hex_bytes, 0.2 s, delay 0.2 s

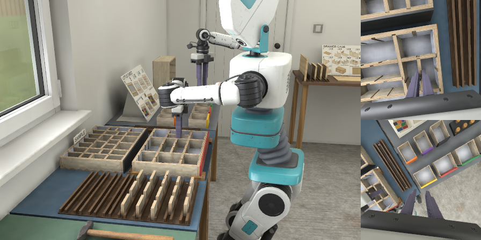R 117 427 1894, 0 100 0, 73 0 68, 30. L -6 629 1635, 0 100 0, 16 0 99, 9. Base. Camera 666, 0 32 95, 100 0 0

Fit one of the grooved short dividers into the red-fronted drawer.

800800800800800800C32800800800800800800C44800800800
